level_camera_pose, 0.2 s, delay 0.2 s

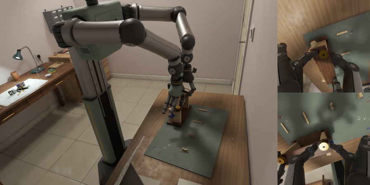R 131 626 856, 1 100 0, -73 1 -68, 32, tips 0 -26 145, 23 99 132, 0 24 146, -23 96 135. L 210 626 988, 0 100 0, 61 0 -79, 33, tips 0 26 145, 23 -97 133, 0 -24 147, -23 -100 132. Base. Camera 762, -7 51 86, 99 15 0
R533656464501600500427501432032t500500500i500500500m500500500r500500500 L552656497500600500561500421033t500500500i500500500m500500500r500500500 B500500500

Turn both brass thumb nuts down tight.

R533656464501600500507500400032t500499500i500504496r500508493 L552657497500600500600500497033t500501500i500495496r500498498
